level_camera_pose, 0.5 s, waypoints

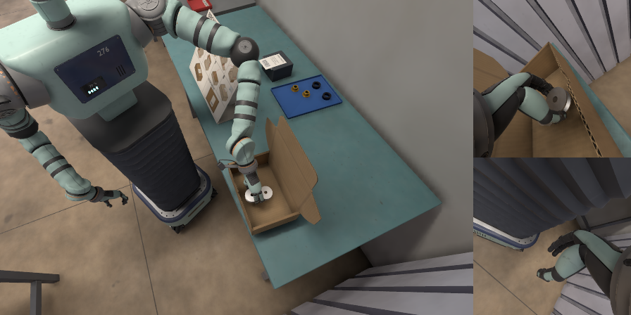R -568 978 331, -17 96 -24, 87 26 42, 39, tips 13 13 105, 18 65 106, 4 65 106. L 35 770 292, 0 100 0, -53 0 85, 42, tips 12 -15 104, 18 -72 107, 3 -67 106. Base. Camera 1589, -2 87 50, 100 3 0
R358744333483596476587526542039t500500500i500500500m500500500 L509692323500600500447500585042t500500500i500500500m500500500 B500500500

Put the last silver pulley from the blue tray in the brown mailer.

R358744333483596476587526542040i500499500 L509697323500600500447500585027t499485497i499503500m501515496
